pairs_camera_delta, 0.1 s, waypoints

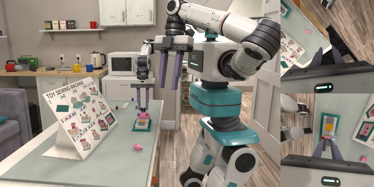R 16 79 1273, 2 97 24, -99 -1 11, 31. L 95 -28 782, -12 99 9, 77 15 -63, 41. Base. Camera 1303, -2 -97 -24

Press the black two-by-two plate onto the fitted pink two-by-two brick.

R: position x=+0 y=+2 z=+1 rotation rx=+0.0 ry=-0.6 rz=-0.1 grip=-30 | L: position x=+0 y=+0 z=+0 rotation rx=+0.2 ry=+0.5 rz=-0.4 | base forward=+0 left=+0 turn_left=+0.0
